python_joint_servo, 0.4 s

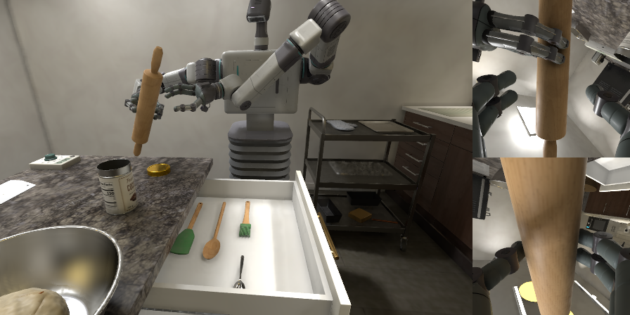R joints 109 123 -121 132 -42 12 4, 463 -385 362, 88 41 -23, -46 84 -28, 49, tips 0 -34 145, 12 32 147, -12 32 147. L joints 125 -4 -126 112 -12 -50 81, 424 -299 393, 54 -83 -13, 70 54 -47, 74, tips 0 46 145, 12 -45 146, -12 -45 146. Torso joints 289. Camera 1236 -2 493, -93 -10 -35, -10 100 -1
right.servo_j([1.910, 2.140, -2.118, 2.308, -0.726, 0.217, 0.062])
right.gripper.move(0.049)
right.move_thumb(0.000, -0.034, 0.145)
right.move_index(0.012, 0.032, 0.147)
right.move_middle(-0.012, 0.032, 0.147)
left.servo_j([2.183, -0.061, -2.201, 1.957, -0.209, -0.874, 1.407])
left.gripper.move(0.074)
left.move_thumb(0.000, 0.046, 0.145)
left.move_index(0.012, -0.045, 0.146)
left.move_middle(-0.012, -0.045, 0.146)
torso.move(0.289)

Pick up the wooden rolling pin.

right.servo_j([1.921, 2.146, -2.127, 2.309, -0.725, 0.218, 0.054])
right.gripper.move(0.034)
right.move_thumb(0.000, -0.004, 0.135)
right.move_index(0.012, 0.008, 0.140)
right.move_middle(-0.012, 0.008, 0.140)
left.servo_j([2.165, -0.090, -2.197, 1.901, -0.206, -0.851, 1.406])
left.move_thumb(0.000, 0.047, 0.145)
